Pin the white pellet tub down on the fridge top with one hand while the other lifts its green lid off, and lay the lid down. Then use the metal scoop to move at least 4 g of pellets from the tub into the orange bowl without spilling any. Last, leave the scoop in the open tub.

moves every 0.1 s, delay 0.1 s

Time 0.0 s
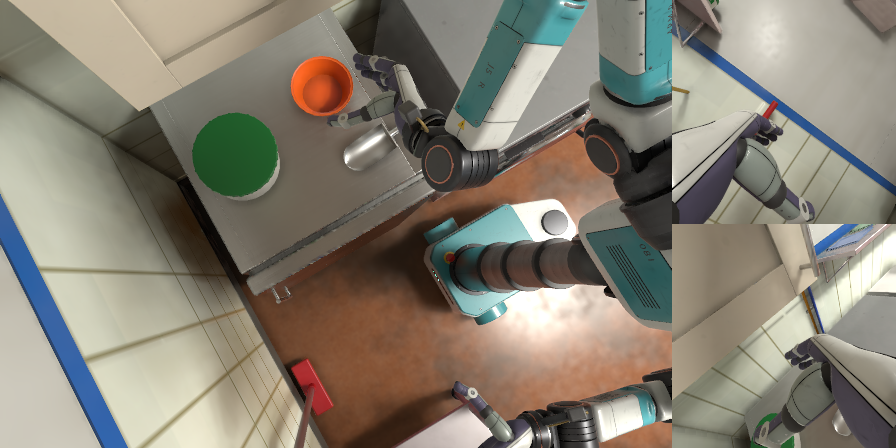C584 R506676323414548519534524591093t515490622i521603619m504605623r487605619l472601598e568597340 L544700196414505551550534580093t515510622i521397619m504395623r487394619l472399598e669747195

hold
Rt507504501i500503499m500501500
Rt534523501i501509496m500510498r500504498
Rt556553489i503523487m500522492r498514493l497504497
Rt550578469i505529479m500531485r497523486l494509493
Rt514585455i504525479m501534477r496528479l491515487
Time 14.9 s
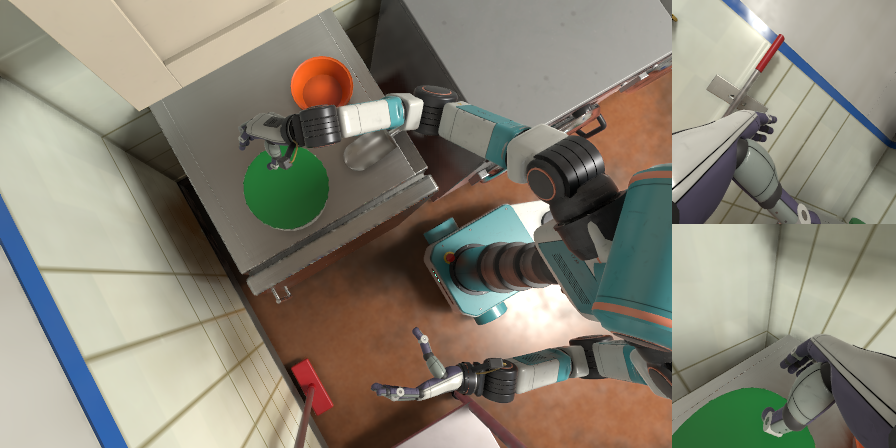C584 R458763322472588463424503564060t515508622i521583623m504584623r488584619l472585605e556767346 L530754215424511565564531570093t518520618i524374607m504379618r487386615l472398598e652797205

R509500509486508492500t500501500i500499500 L482509523499506497500
R510500509485509492500t500508499i500496500m500497499l500499501 L481509523500506497500
R510499509486509493500t500502500i500501500m499500500 L481509524500506497500
R510500509486508493500i500501500m500501500 L481509524499506498500
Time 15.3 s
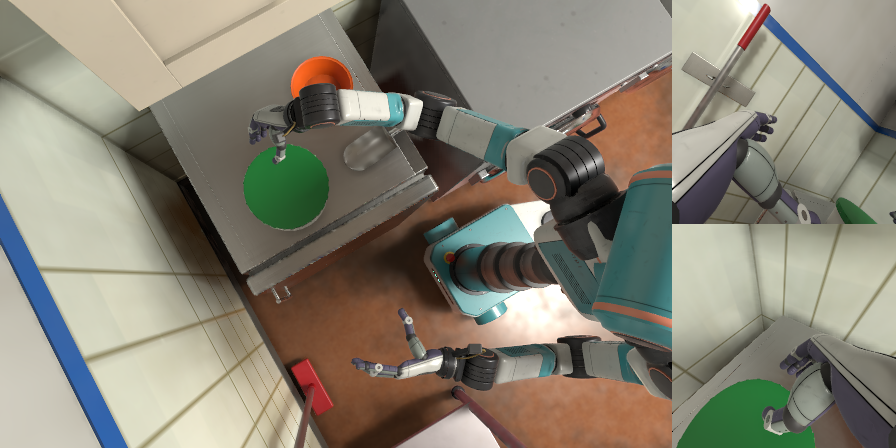C584 R462762325476581447434527570053t515513622i521581623m504582623r488584619l472585605e555768343 L521758225431514571572528564093t518520618i524374607m504379618r487386615l472398598e644797206

R510501509486508492500i500502500 L482509523499506498500
R510500509486508492500e501498504 L482509523500506497500
R510499509486508492500e505495511 L481509523500506497500
R511500510486508492500e506495512 L481509524500506497500
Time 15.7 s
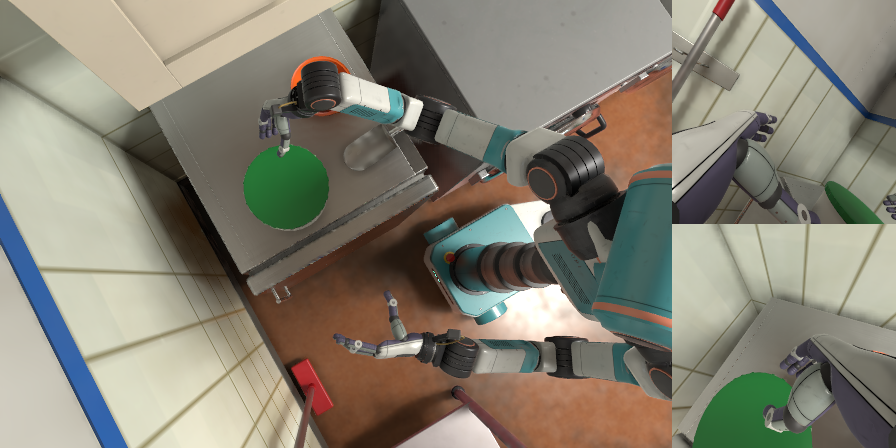C584 R467762329478571433447549570056t515512622i521583623m504583623r488584619l472585606e556768344 L513763236439517577578525557093t518520618i524374607m504379618r487386615l472398598e635795205

R511500509486508493500e507497511 L481510523500506497500
R511501509486508493500e507497511 L481510523499506498500
R510500509486509492500e508497510 L482509524499506498500
R510500509486509492500e508497510 L482509524500506497500
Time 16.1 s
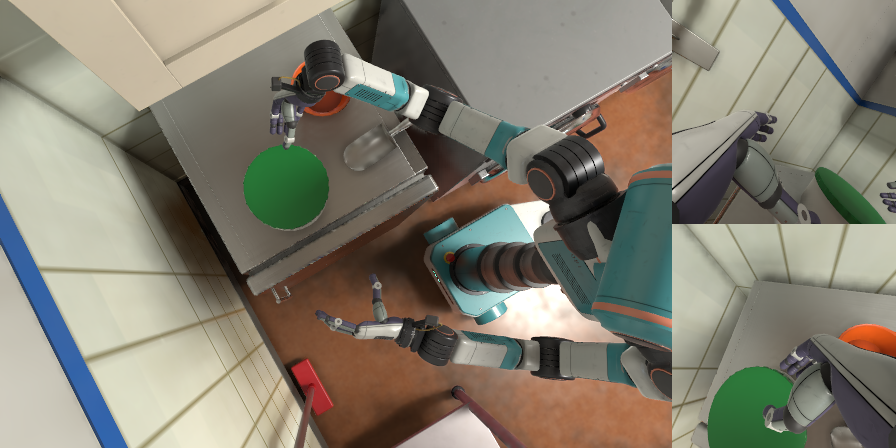C584 R471762332476558422463569562056t515512622i521583623m504583623r488584619l472585606e559767349 L505767246447520582584523549093t518520618i524374607m504379618r487386615l472398598e625793204

R511500508486508493500e509498509 L481508523500506497500
R511501508486508493500e510499509 L481509523499506497500
R511500508485508492500e510499509 L481509523499506498500e472487488
R511500509485508492500e510499509 L481509524500506498500e470484485
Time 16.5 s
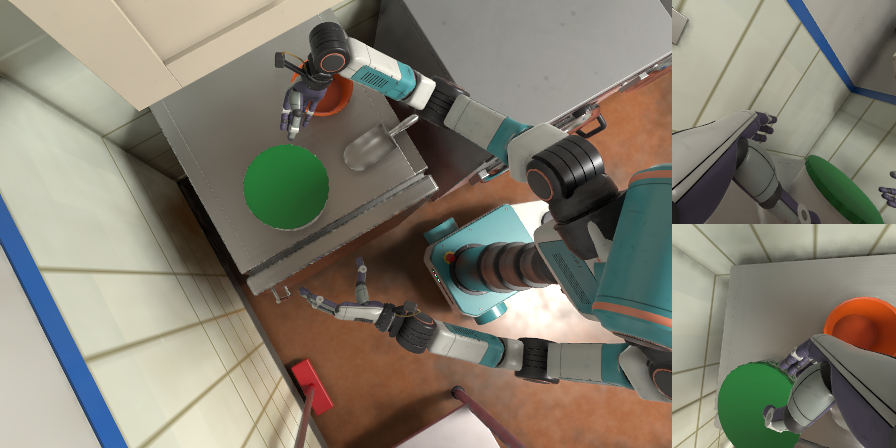C584 R475762336471543415479584550056t515512622i521583623m504583623r488584619l472585606e563767353 L497771257456522587589519541093t518520618i524374607m504379618r487386615l472398598e614788202

R511500508486508493500e511499508 L481509523500506497500e469480485
R511501508486508493500e512500508 L482509524500506497500e467476486
R511501508486508492500e513500507 L482509524499506497500e465472487
R511502507486508493500e514502507 L481509523499506497500e464469491
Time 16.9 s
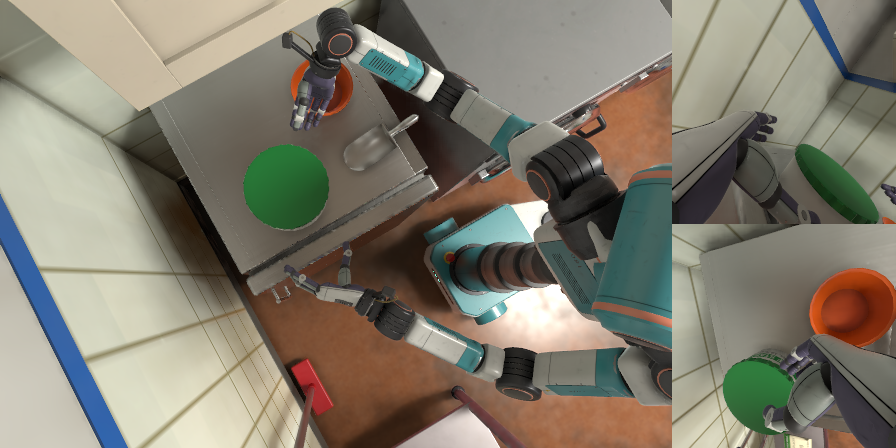C584 R480761339464527411494595531056t515512622i521583623m504583623r488584619l472585606e569766356 L489776268465524591593516532093t518520618i524374607m504379618r487386615l472398598e599778196

R511505505485508494500e517505505 L482508521500505498500e464467494
R510514501485508497500e522512499 L485507518500504498500e469469499
R508522496486508500500e525518493 L488505516499504498500e474472503
R506523493489506503500e522519489 L491504512499503498500e480477504
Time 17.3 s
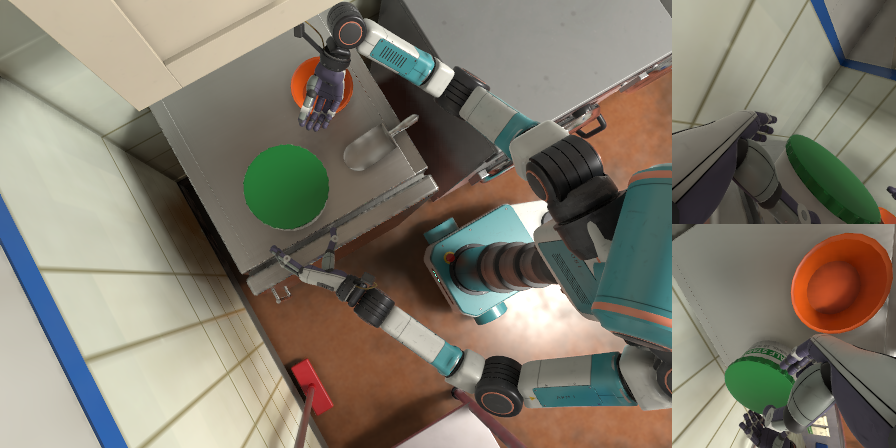C584 R484765340454510412503599510056t515512622i521583623m504583623r488584619l472585606e578771356 L482779277473525593596513525093t518520618i524374607m504379618r486386615l472398598e585764195

R504520493493504503500e515517487 L493503508500502499500
R503511496497502502500 L496502503500501500500
R501503498
L501499500
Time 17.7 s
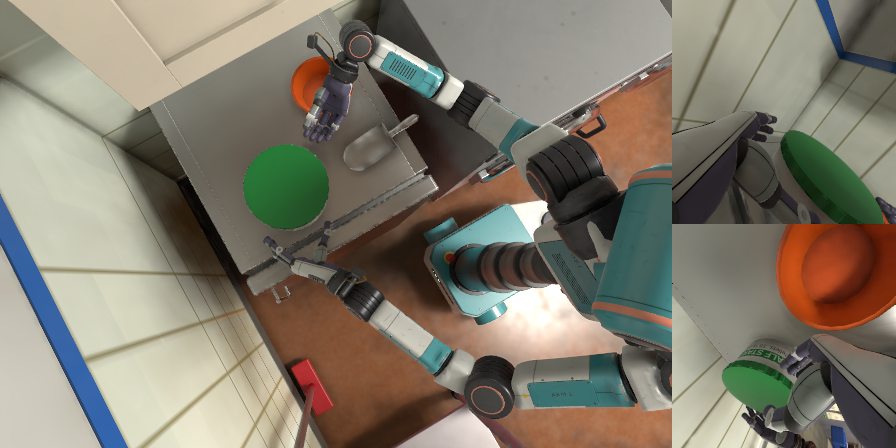C584 R485772338449500414500600500056t515512622i521583623m504583623r488584619l472585606e582776352 L479781280475526594597512522093t518520618i524374607m504379618r486386615l472398598e581760196

hold
Rt499496500i500493500m500508500r500493500l501494501
Ri500490500m500519500r500489500l500482502
Rm500518499l499481502
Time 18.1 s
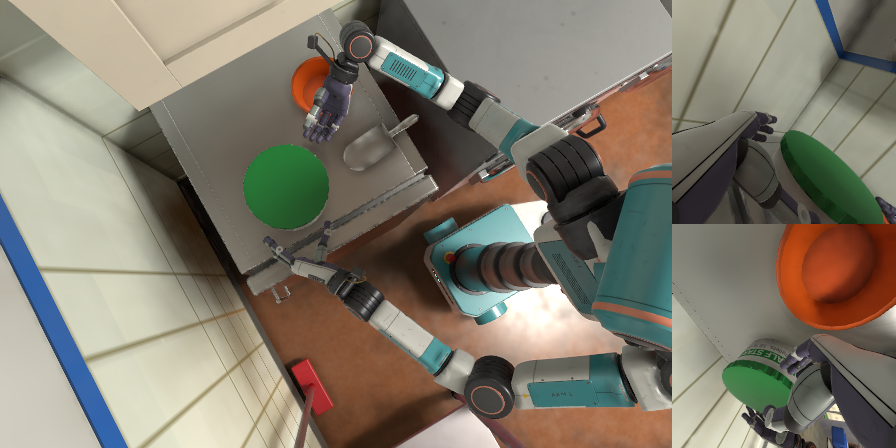C584 R485772338449501414500600500058t515510622i521579623m504588623r488580619l472581607e582776352 L479781280475526593597512522093t518520618i524374607m504379618r486386615l472398598e581760196

Rm500514499l500482500
Rt500499500m500509499l504483497
Rl506484496
Rm500503500l506485494
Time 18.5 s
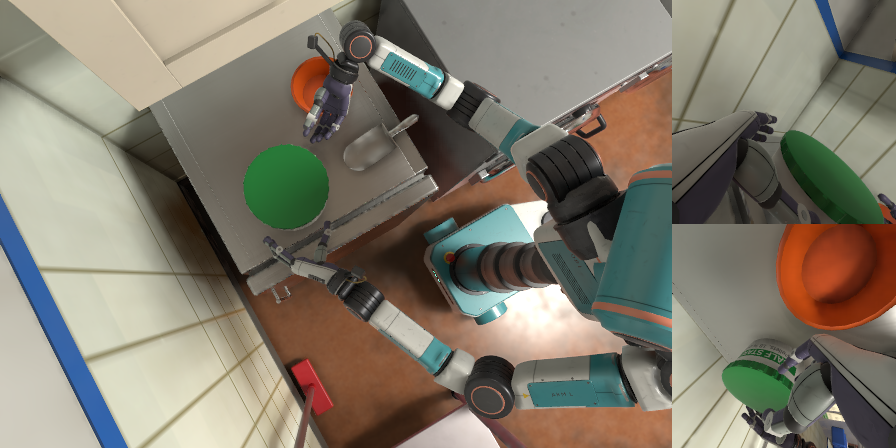C584 R485772338449501414500600501067t514508622i521573623m504607622r488573619l474556606e582776352 L479781280475526593597512522093t518520618i524374607m504379618r486386615l472398598e581760196

Rl506485493
Rl504489493
Rl503492494
Rl502495495
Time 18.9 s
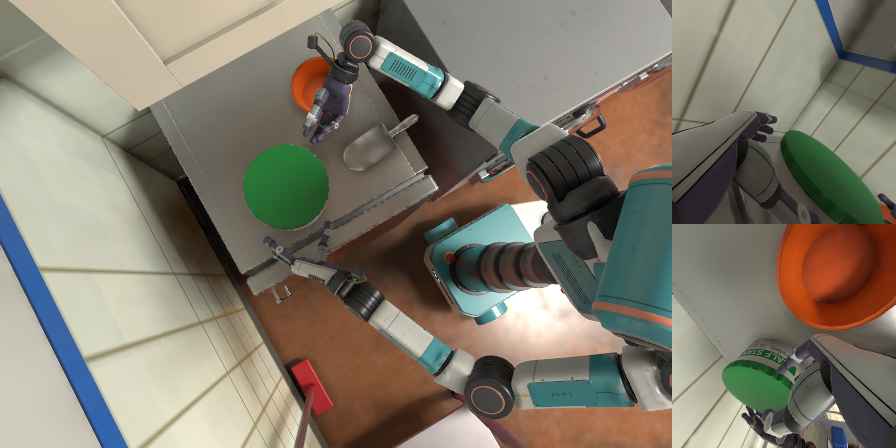C584 R485772338449501414500600501068t514508622i521573623m504609622r488573619l481539598e582776352 L479781280475526593597512522093t518520618i524374607m504379618r486386615l472398598e581760196

Rl502496495
Rl501497496
R500501500l501497496 L500500501
R498505497499499501500l501498496 L498503508
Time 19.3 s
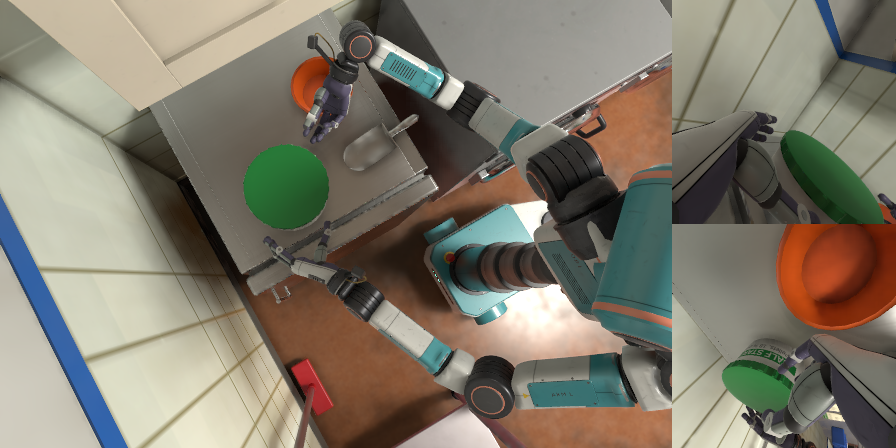C584 R485772338449501414500600501068t514508622i521573623m504609622r488573619l482533591e582776352 L479781280475526593597512522093t518520618i524374607m504379618r486386615l472398598e581760196

R495510493498498501500l501498496 L495507515
R492514491497498501500l501498496 L494509518
R491515490497498502500l501498495 L495507517499500500500
R493511490l500499495 L499504514
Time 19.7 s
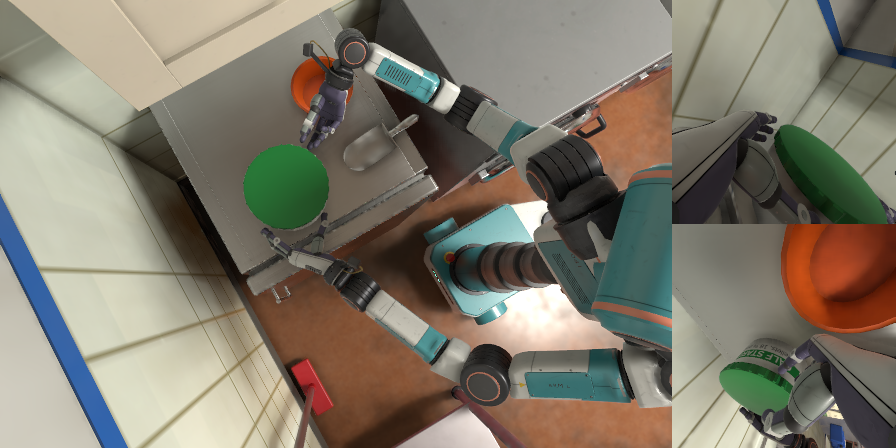C584 R482777334452496412498600497068t514508622i521573623m504609622r488573619l484530586e580778350 L477784287476526593597512522093t518520618i524374607m504379618r486386615l472398598e579758205

R495505491499499500500l500499496 L503501511
R496501492l500499495 L505501509
R497499492l500499495 L505502508
R498498493l500499495 L506502510i499502501
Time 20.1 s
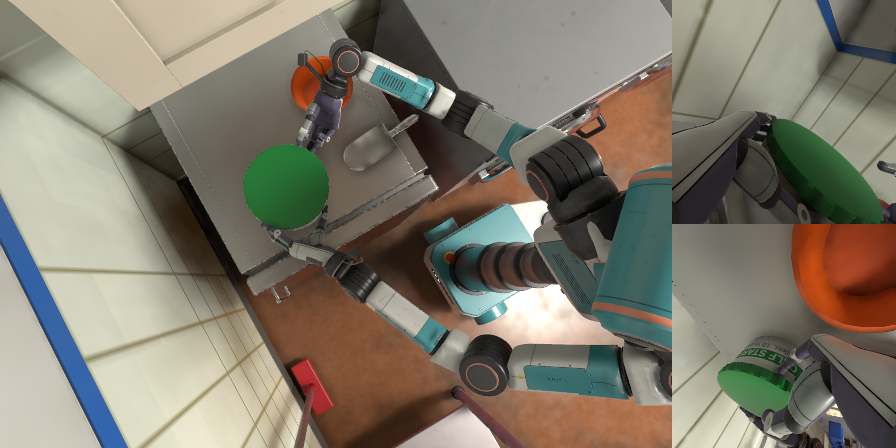C584 R480779331453496412498600496068t514508622i521573623m504609622r488573619l484529579e579778348 L478785290475526593597512523093t518520618i525371605m504376617r486385615l472398598e580761208

R497497491500500501500i500499500m500499501l500499495 L507503512i499502501m501505502r500501501
R495496488i499498500m499498501l500500495 L508503514i499506504m501510504r501507504
R495496486m499497501l500500495 L509503516i499513509m501516507r501508504
R495495484i498496500m499496501l500500495 L511503519i499515511m500521508r500512506
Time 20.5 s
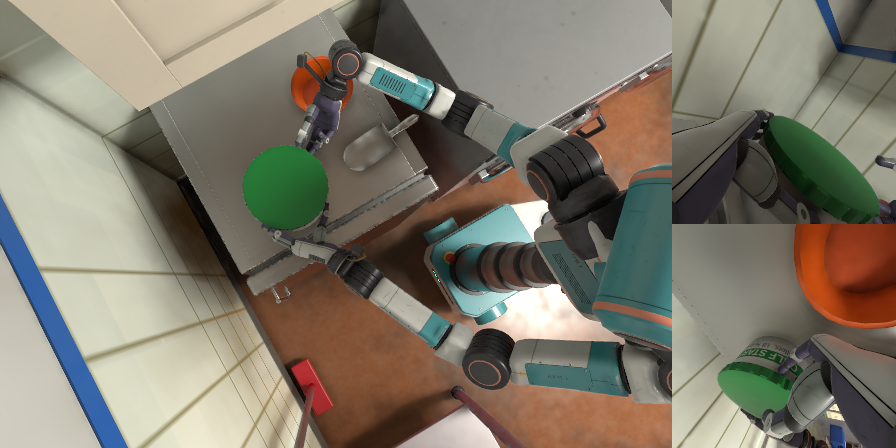C584 R479778330452498412499600499069t514507622i521574623m504610622r488573619l484528573e578778348 L479786291472527592596513525093t518520618i525367600m505371614r487381613l472398598e583765210

R494495483i498494500m499494502 L512504523r500514507
R494495483i499492500m500493502
Ri499490499 L511503523
Ri499492499m501493501 L511502523
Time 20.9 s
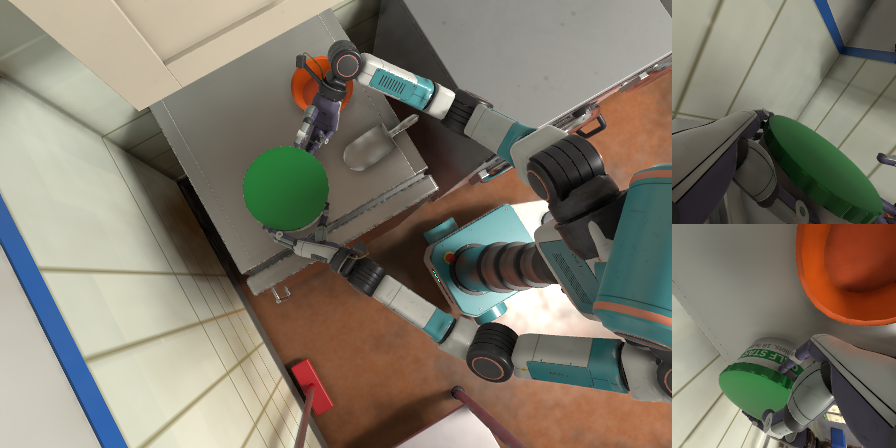C584 R479778330451500413500600501069t514507622i521575624m503609623r488573619l484528570e578778349 L479786291469527591595515528093t518520618i525367600m505372614r487381613l472398598e586768213

Ri500497500
Ri500499499m502493500
Ri500502500m502495500
Ri500498499m501497500r499492500
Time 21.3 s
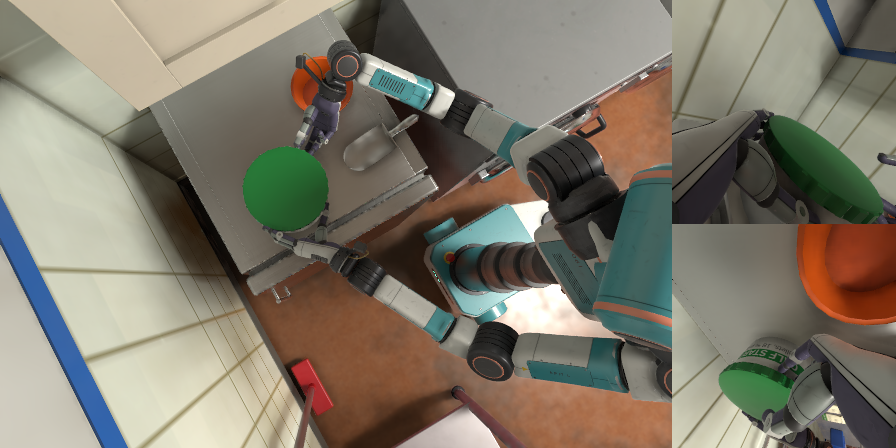C584 R479778330452500413500600501068t514508622i521576623m505605622r488574619l484528570e578777349 L479786291468527591595515529093t518520618i525367600m505372614r487381613l472398598e586768213

Ri501491500m499500501r498491502
Ri502491500m498504501
Ri502492500m497506500 Lt506500500
Ri501494500m497508499
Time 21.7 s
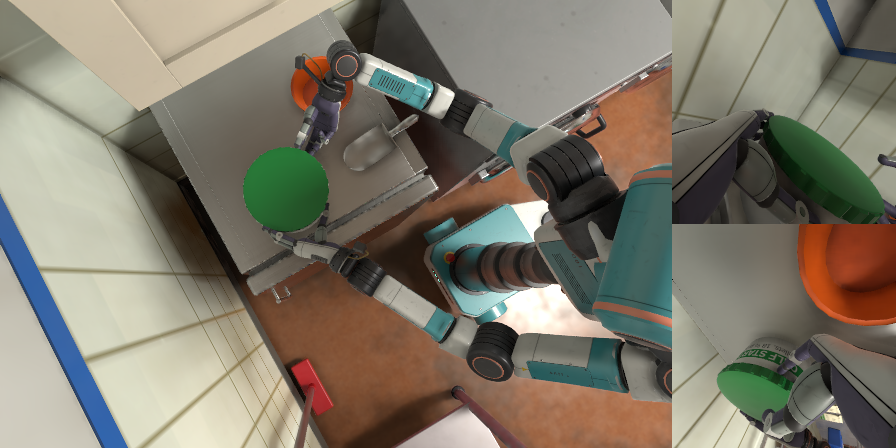C584 R479778330453500412500600501066t514508622i522570624m504608623r487569621l484528570e578777349 L479786290468527591595515528093t519521617i525367600m505372614r487381613l472398598e586768213

Ri501495500m498508498 Lt506500500
Ri501494500m500506498 Lt506500500
Ri501493499m502501499 Lt506500500
Ri500492499m504496500 Lt506500500
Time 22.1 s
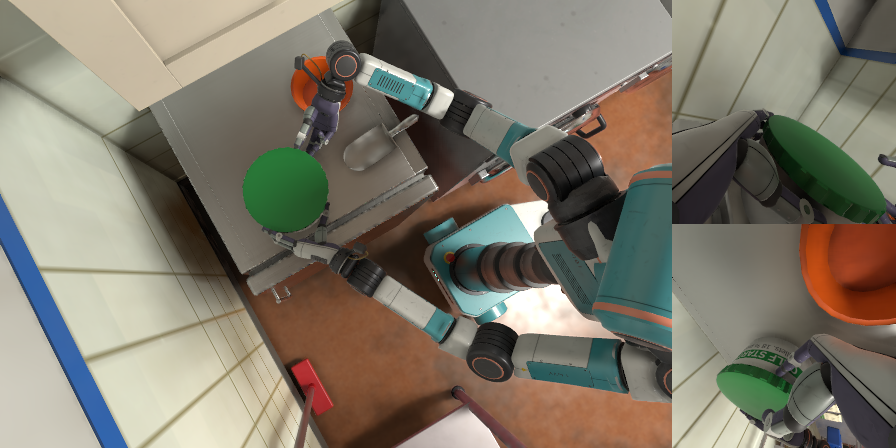C584 R479778329453500411499600500068t514508622i523566623m503615621r487566621l484528570e578777349 L478786290468527591595515529093t526522617i524367600m505372614r487382613l472398598e586768213

Ri500491499m505493501
Ri500490498m504491501
Ri500490498m502487502
Ri499490498m500485503
Ri499490498m498483504 L512502526
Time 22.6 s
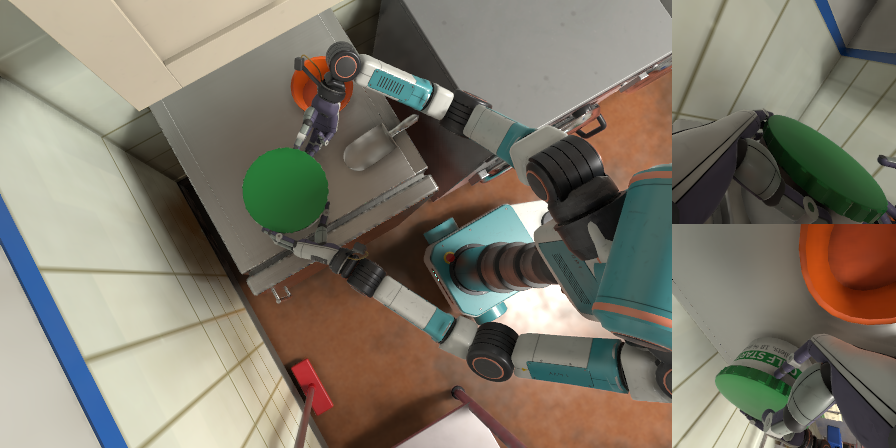C584 R479779329453500412500600500063t514508622i524561623m506610621r487563620l484528570e577777348 L478786290468526591595515529093t530523617i524367600m505372614r488382613l472398598e586769213

R496495489i499489497m497487504 L511501523
R497496491496502503500i499489497m495489505 L508500519
R497497492i498488497m494490505 L507500515
R497498493496502502500i499494498m496488504 L505499512t489498501
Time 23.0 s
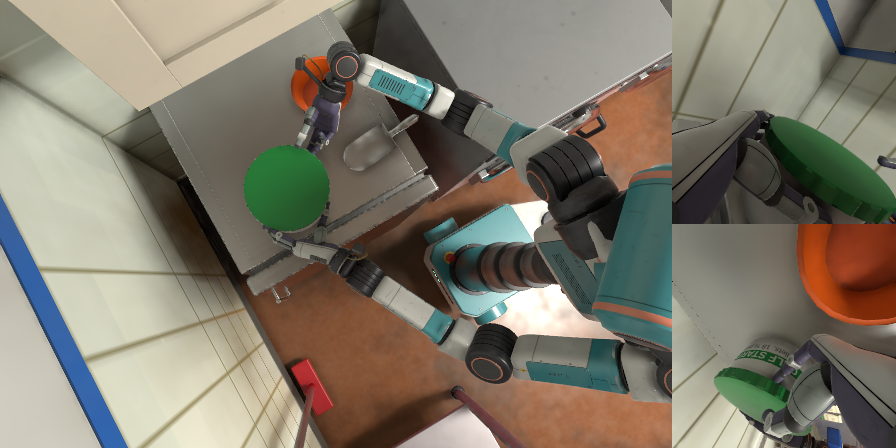C584 R480779329453500412500600501058t514508622i523552620m503611623r485566621l484528570e578778349 L478786290470527592595515527093t529523616i524371604m505374615r488383614l472398598e584767211

R498499494m498486503r501499500 L504499509t494498501
R499499496497503501500m500488502 L503499506t502498501
R500500497m503493501 L502499504t506497501m499517506
R500500499i499500500m505497499 L501499502t506497500m500516505
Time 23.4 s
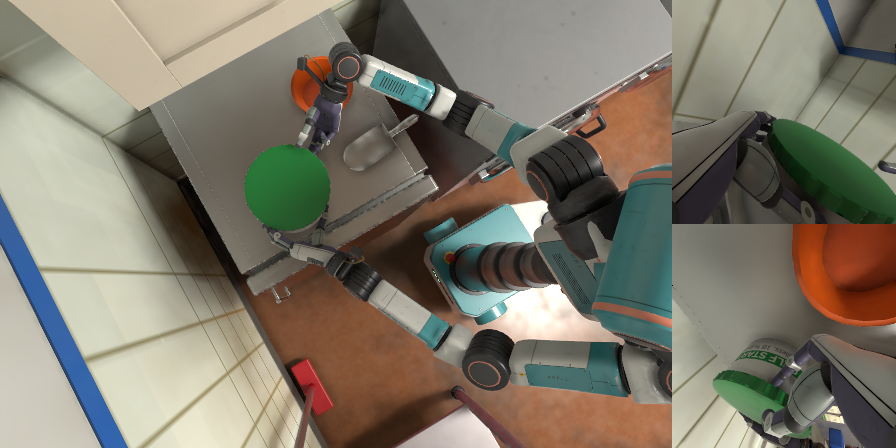C584 R480780330451500413500600500055t514508622i523549619m502608623r486564621l484528570e579778348 L477786289472526592596514525093t527524617i524377608m505380618r488388617l472398598e581763209

R501501500497502501500i499499500m507500498 L500499500t506497500r500507503
R501502501498502501500m507501497r500498500 L499499498
R501501501 Lt488495502
Rm498502500 L501499500t488493502m500508502
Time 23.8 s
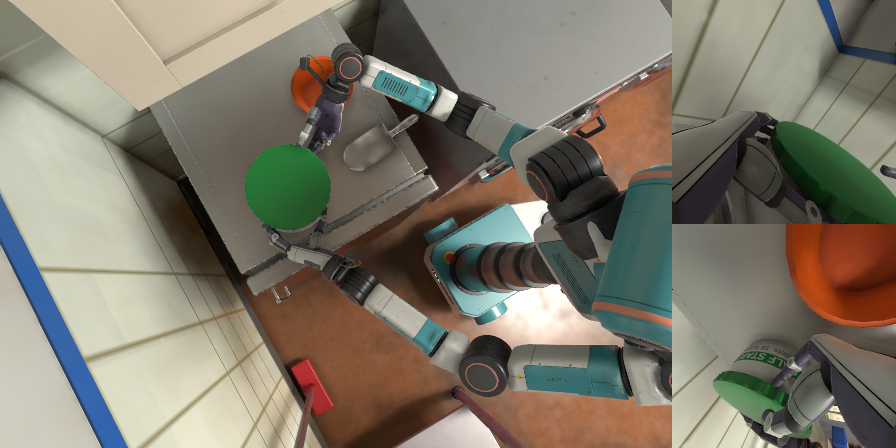C584 R480780330450499413499600499056t514508622i522549619m509608621r487562621l484528570e580779348 L476785288474526593596513523093t529523616i524382611m505387620r488394620l472398598e579759207

Rm495501502r500499500 Lt490492502
Rr500498500 Lt498492500
Ri499501500m498511497r501495498 Lt504494500
Ri499508502m499520491r502494497 Lt506497500
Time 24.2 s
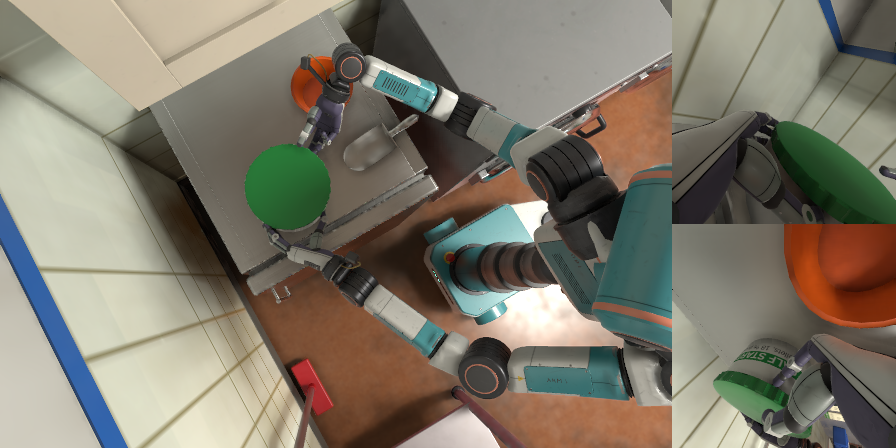C584 R481780330450498413499600498057t514508622i522549619m505612622r487560620l484528570e581779347 L477785288475526593597512522093t524516617i524381611m505387620r487394619l472398598e578758206

Ri498514504m499520491r501498498
Ri497515503m499519488r500501500 Lt489505501
Ri495515502m500511493 Lt483504500
Ri497513502m500506497r499502501 Lt483504499
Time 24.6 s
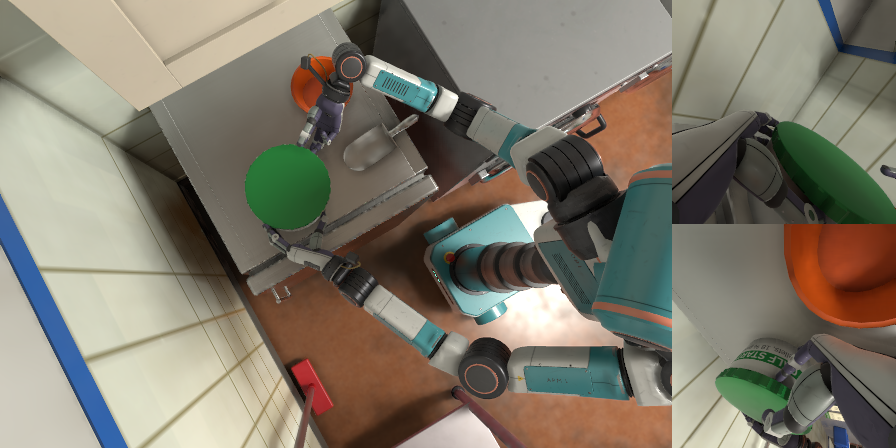C584 R481780331450498414499600498077t514508622i519563623m504637609r488558619l484528570e581779347 L476785287475526593597512522093t517520618i524382611m505389620r487395620l472398598e578758206

Ri501507501m500501500r499502501 Lt494501500
Ri505499501m500500501r500502501 Lt506500501
Ri504498500 Lt509499501
Ri503498500m501500500r501500500 Lt507499500
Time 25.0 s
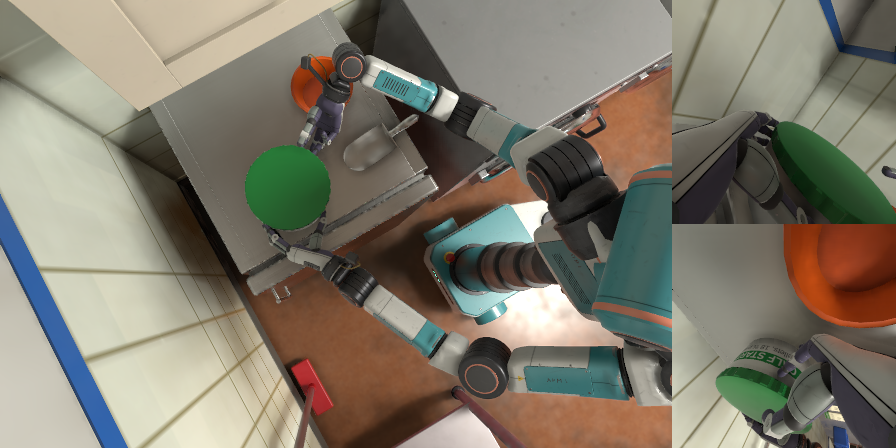C584 R481780330450498414499600498080t514507622i521567623m504637610r487561620l484528570e581779347 L476785287475526593597512523093t516521618i524382611m505389621r487395620l472398598e578758206

Ri502500500m501500498r501498500
Ri502500500m501504495r501496499
Ri502500500m500501498r500495498 Lt501500500
Rm499501500
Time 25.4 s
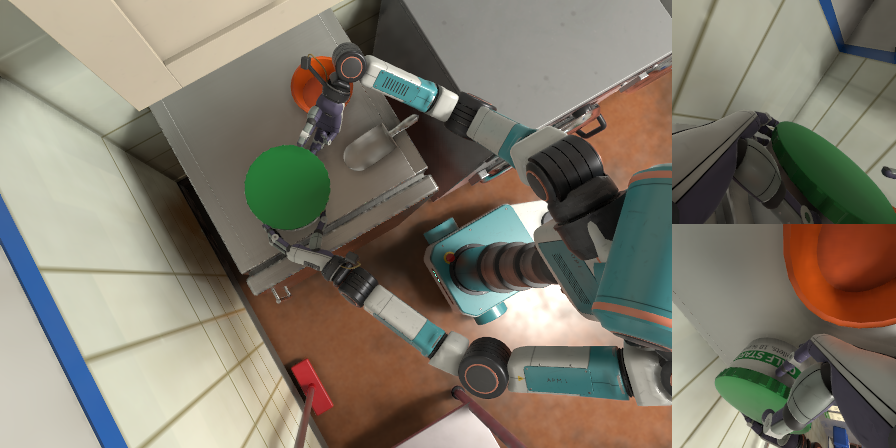C584 R481780330450498414499600498080t514507622i524567623m505637608r488558619l484528570e581779347 L476785287475526593597512523093t519520618i524382611m505390621r487395620l472398598e578758206

Rm498501501r499498498
Rm498498503r499501500
R500499499500500500500r500502501
R500495499501500500500m499499501r500502501
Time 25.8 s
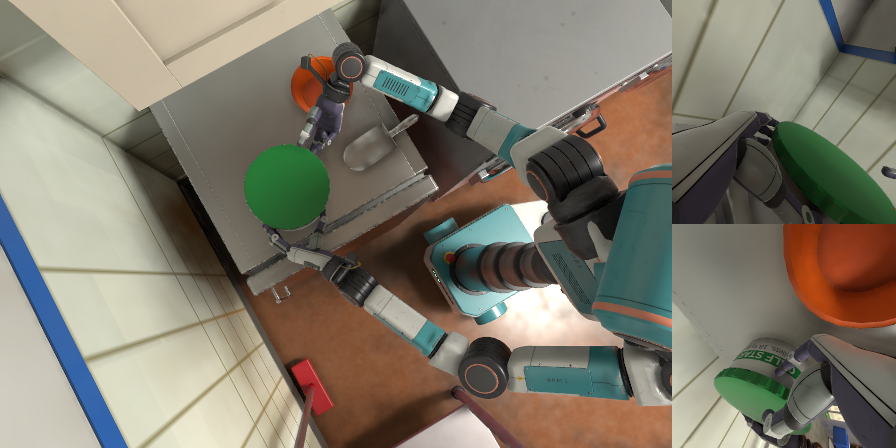C584 R481780331450498414499600499079t514507622i524567623m503635611r487558619l484528570e581779348 L476785287475526593597512523093t520520618i524382611m505390621r487395620l472398598e578758206

R500491499502500499500i501500500m501501499r501503501
R499489499502500499500i502500500m501502498r501503501
R499489499502500499500i502500500m501502498
R500489499502500499500i502500500r500501501
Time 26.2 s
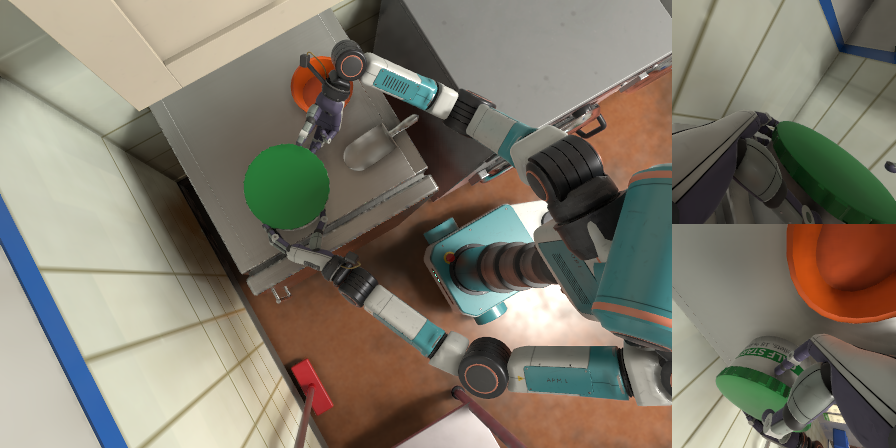C584 R480777331450502414501600502080t514507622i526568624m504637610r488562620l484528570e580778349 L476785287475526593597512523093t520520618i523382611m505390621r487395620l472398598e578758206

R500489498502500498500i502501500r499498500
R499490497503500498500r499494499
R499491497503500498500i501500500r499493498
R498491494503500499500r500494498
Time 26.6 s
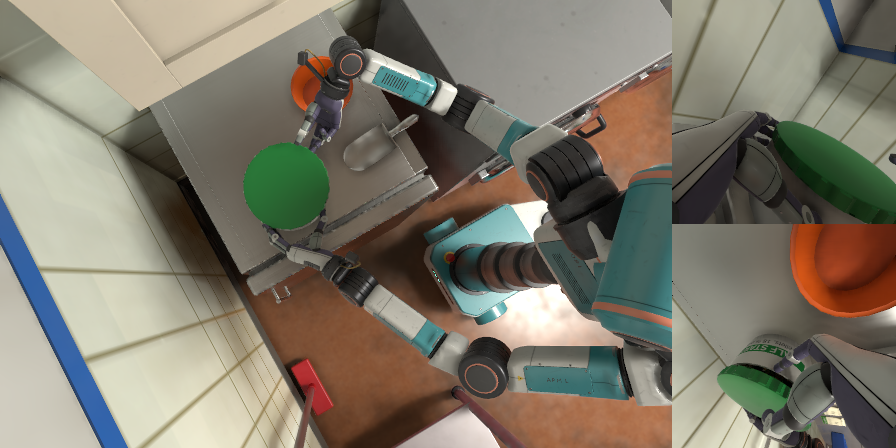C584 R480773330450507414504600506082t514507622i529572624m504637609r487558619l484528570e578775351 L476785288475526593597512522093t520520618i523382611m505390621r487395620l472398598e578758206

R496493491502500499500r500497498
R496494490502499499500r500501499
R496494489502499499500i499496500r501505500
Rr501507502
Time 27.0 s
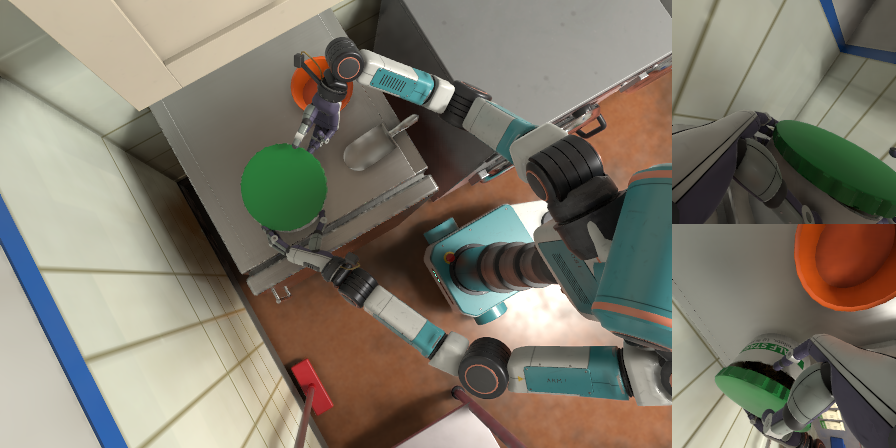C584 R479771328449513415507599511084t514507622i531575624m504637609r487557618l484528570e576774352 L476785286474527593596512523093t520520618i523381611m505388620r487394620l472398598e579758206

R499497494r501508502 Lm500507502
Rr501504502
Rr500499501
Ri498496500r499495500 Lm501508502
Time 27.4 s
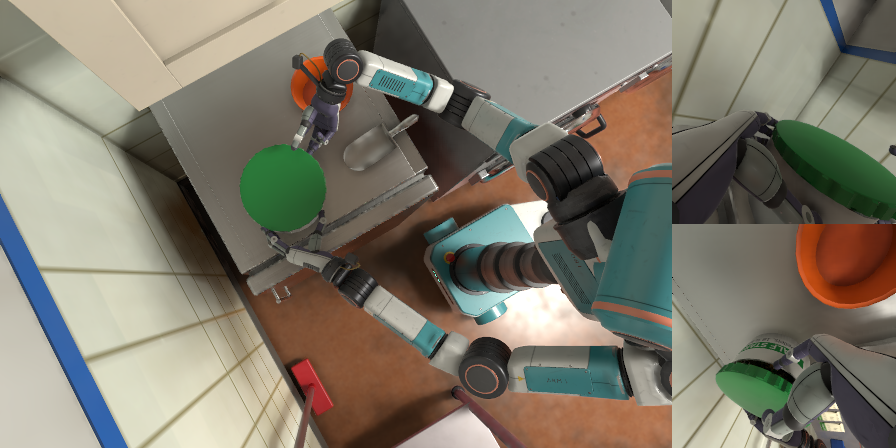C584 R479771327449513415507599511084t514507622i531576624m504637609r488564621l484528570e576774353 L476785286474527593596512524093t520520618i523381611m504387620r487394619l472398598e579759206

Rt500502500i498505500m500508493r499494499
Rt501510501r499491497
Rt502519501m501508493r499497498
Rt502519500m501506493r501491497
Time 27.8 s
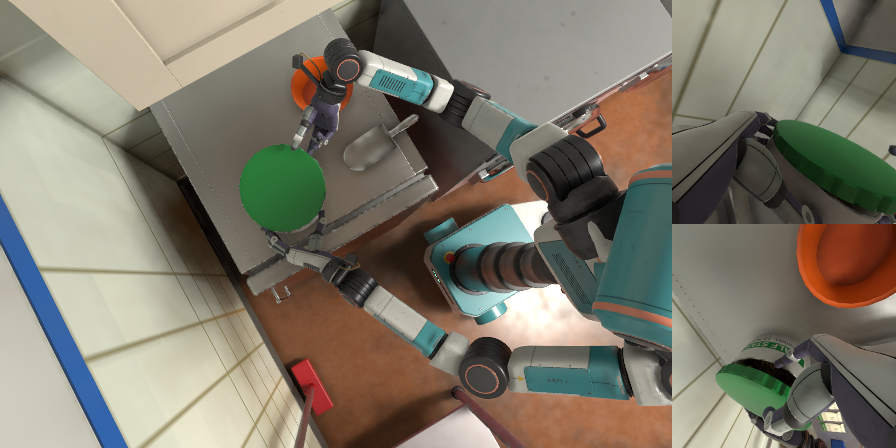C584 R479770327449513415506599511081t515517623i530579624m504645602r487557619l484528570e576773353 L476785286474527593596512524093t520520618i523381611m504387620r487394620l472398598e579759206

Rt502519499r502492497
Rt502517498i499501500
Rt502519497m500502497r502492496
Rt501519496m500502497 Li499502501
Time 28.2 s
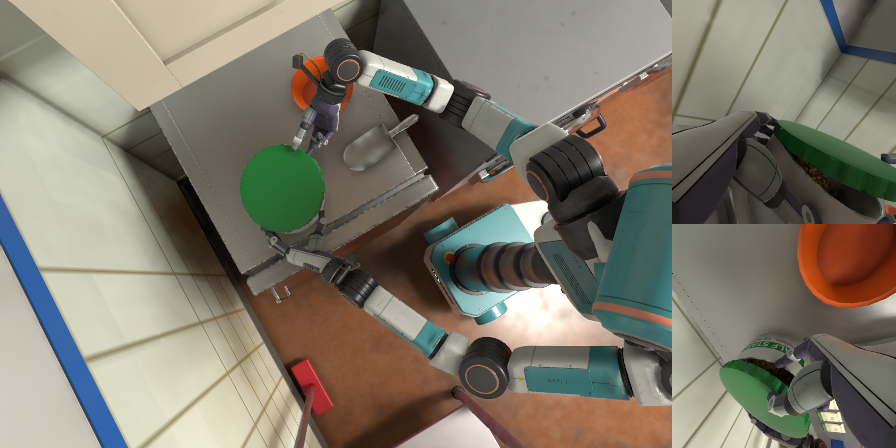C584 R479770327449513415506599511067t519532623i530579624m505650597r488554618l484528570e576773353 L476785286474527593596512524093t520520618i524380610m504388620r487394620l472398598e579759206

R499502496t500519496 Lm501508502r501501500
Rt498515496r500491496
Li501502501
Rt498503499
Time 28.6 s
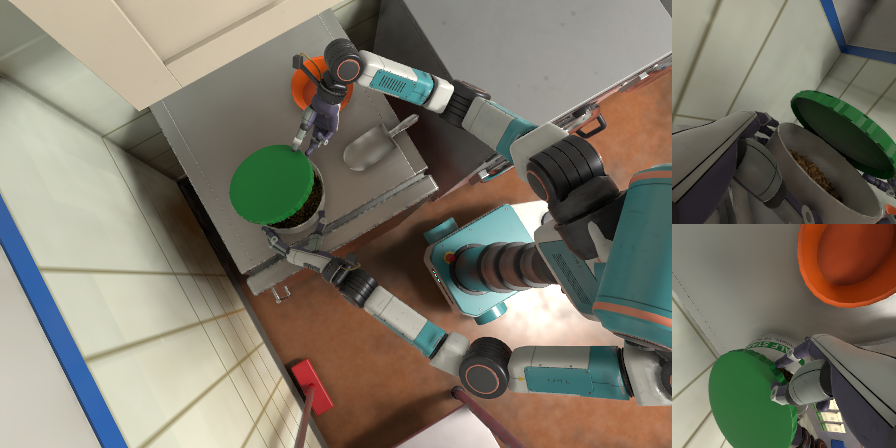C584 R479770327449513415506599511053t518547620i530580624m505652595r489547615l484528570e576773353 L476785286474527593596512524093t520520618i523382611m505387619r488394619l472398598e579759206

Rt500504499 Lr500501500
hold
R500501497 Lm501509503
R501501500 L502499505
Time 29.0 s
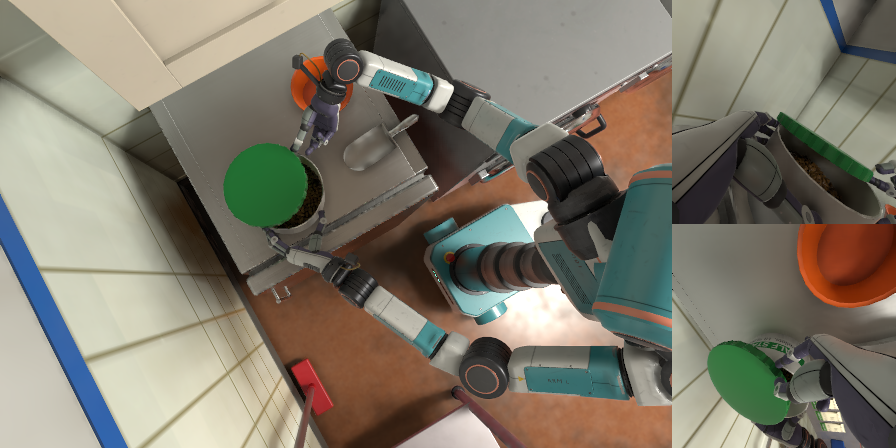C584 R479770327449513415506599511050t518551619i530580624m505652595r489546614l484528570e576773353 L476785286474527593596512524093t520520618i524383611m505387619r487393619l472398598e579759206

R503501504 L502499503
R504500507 L502499502
R506498509 Lm500505501r500501501
R508493511 Lm500504501
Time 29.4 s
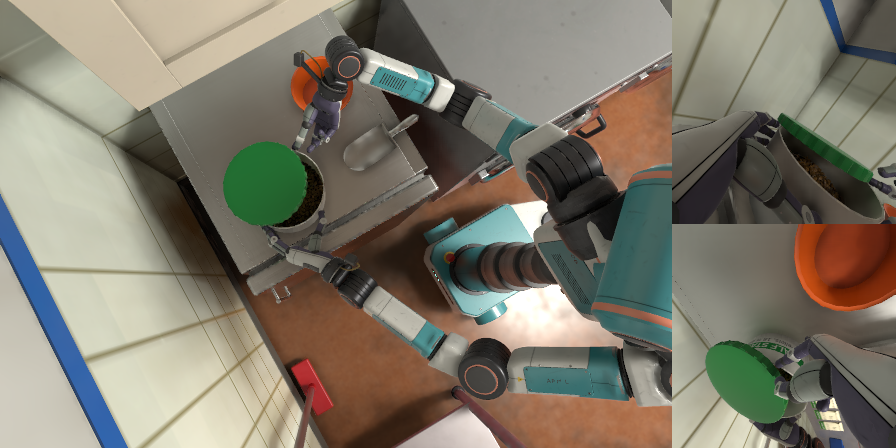C584 R480770330450512414506599510049t518551619i529580624m505652595r489546614l484528570e577773353 L476785286475526593597512523093t520520618i524383611m505390621r488395620l472398598e578758206

R510489512 L501499501
R510488511
R508490509e506493510
R505494505
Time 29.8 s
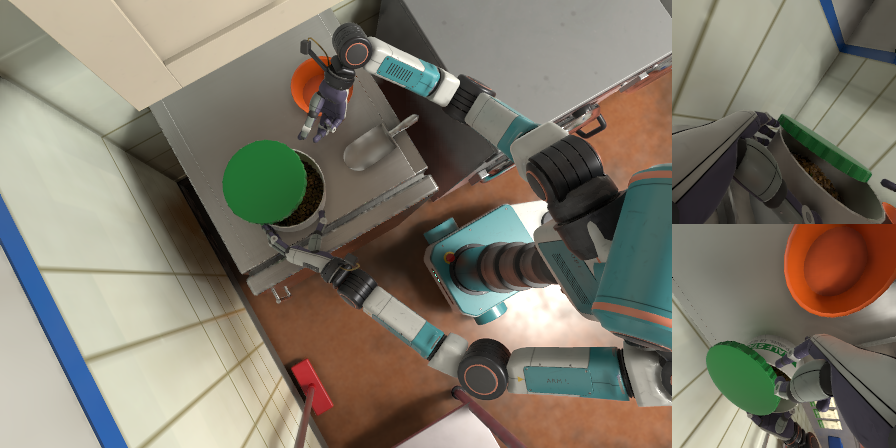C584 R484766334450512414506599510049t518551619i529580624m505652595r489546614l484528570e579772356 L476785287475526593597512522093t520520618i524383611m505391621r488395620l472398598e578757206

hold
R501499500
hold
hold
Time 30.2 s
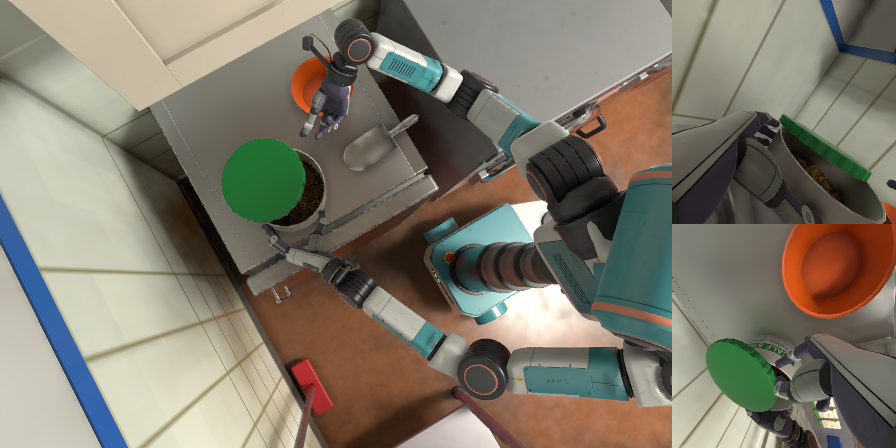C584 R485765335450512414506599510049t518551619i529580624m505652595r489546614l484528570e579771357 L476785287475526593597512522093t520520618i524383611m505391621r488395620l472398598e578757206

hold
R500500500
L501499501
hold
hold
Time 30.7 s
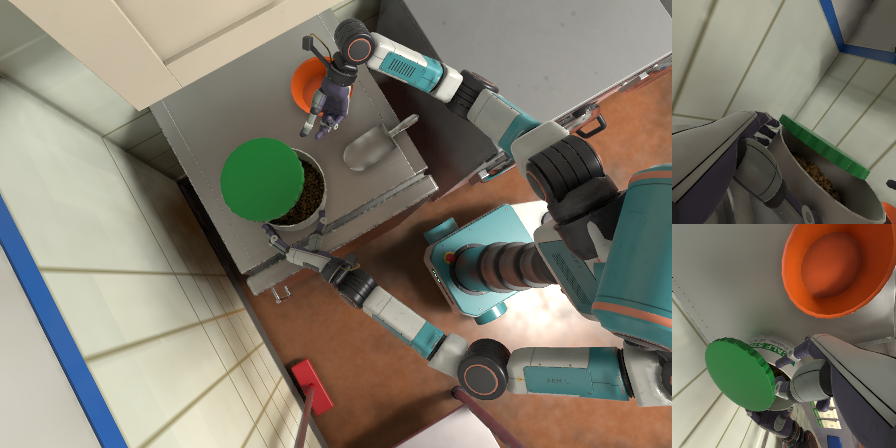C584 R485765335450512414506599510049t518551619i529580624m505652595r489546614l484528570e579771357 L476785287475526593597512522093t520520618i524383611m505392621r488395620l472398598e578757206

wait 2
L501499500
hold
L501500500
hold
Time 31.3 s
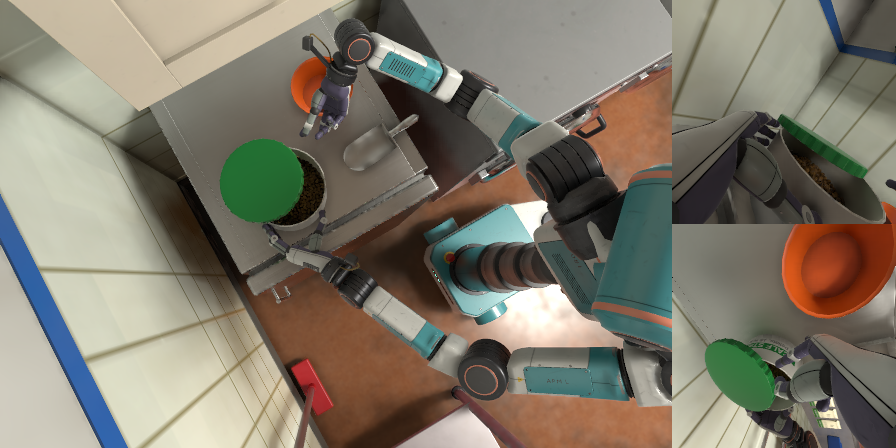C584 R485765335450512414506599510049t518551619i529580624m505652595r489546614l484528570e579771357 L476785287475526593597512522093t520520618i524383611m505392621r488395620l472398598e578757206

hold
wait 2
Rt499490503i500505499m500496505r500499499
Rt498469506i498514498m501484516r501495495l500501500
Rt498451504i496520496m501471522r502487479l500502501
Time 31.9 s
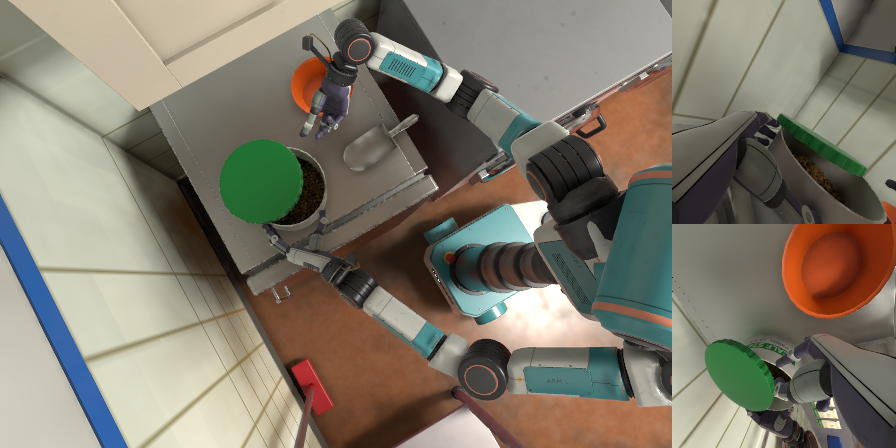C584 R485765335450512414506599510061t517540623i529586623m505646602r489545613l484528570e579771357 L476785287475526593597512522093t520520618i524383611m505392621r488395620l472398598e578757206

Rt498451500i495518496m501461521r502487469l499503501
Rt499467497m501472512r501492471l499503501
Rm501483505r501498484
hold
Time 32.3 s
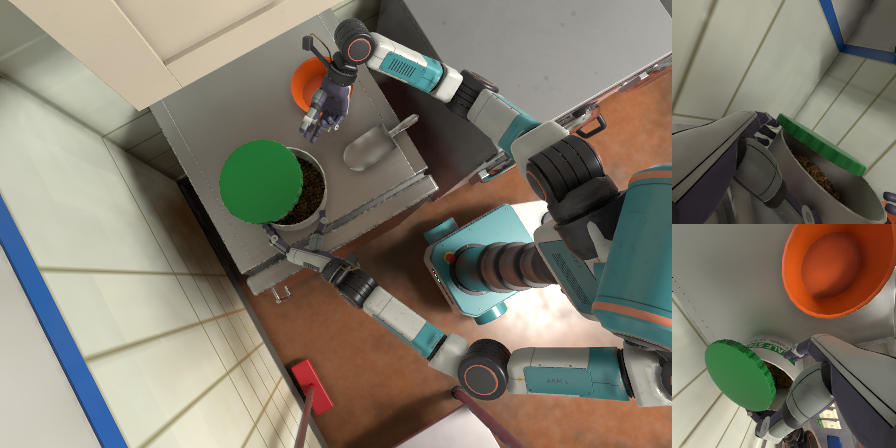C584 R485765335450512414506599510093t515492623i524603619m506608622r491531580l483532571e579771357 L476785287475526593597512522093t520520618i524383611m505392621r488395620l472398598e578757206

hold
R494502501499498500500t500502500i500498501m500496500
R487506503499495500500t500506500i500494502m500493500
R483507504498494499500t500509500i500492503m500491500
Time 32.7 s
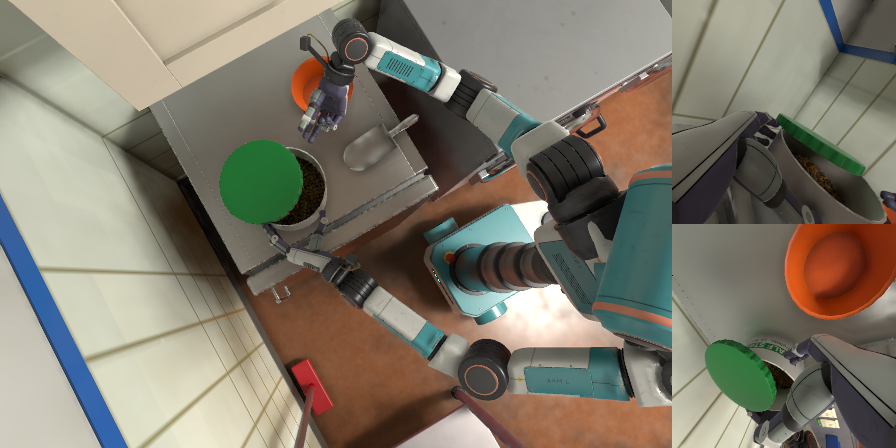C584 R482767335453511412506599509093t515493622i524601620m507602623r491532579l482532570e577770357 L476785287475526593597512522093t520520618i524383611m505393621r488395620l472398598e578757206

R483507503498495499500t500510500i500490503m500490500
R484507502498495500500t500510500i500490502m500489500
R484508503498495500500t500510499i500490501m500489500
R483507503498495500500t500510500m500489500
